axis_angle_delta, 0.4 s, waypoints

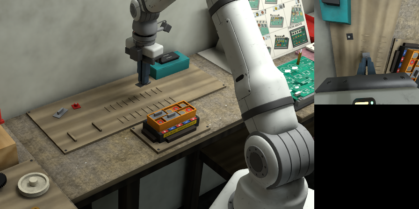R 566 -303 71, -3 3 -100, -98 18 4, 5. Camera -92 792 848, 40 -72 -56, -86 -51 5

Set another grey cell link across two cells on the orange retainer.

position: -9.9 4.8 2.2; rotation: 0.37 0.44 -0.82 8.8; gripper: 0.0
